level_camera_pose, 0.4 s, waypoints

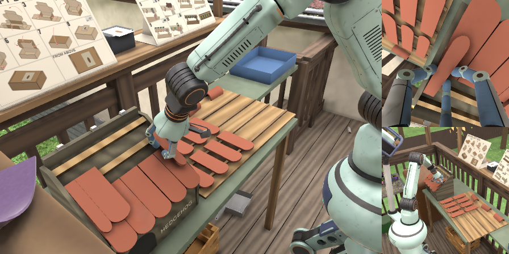R -98 510 647, -30 90 30, -66 2 -75, 29, tips 0 -27 147, 16 12 144, -16 12 145. Base. Camera 728, -3 57 82, 100 4 0
R475628412470590530434502425029t500500500i500500500m500500500 B500500500

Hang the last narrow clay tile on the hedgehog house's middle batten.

R476628412470590530434502425032t500498500i502501500m498501500 B499500500
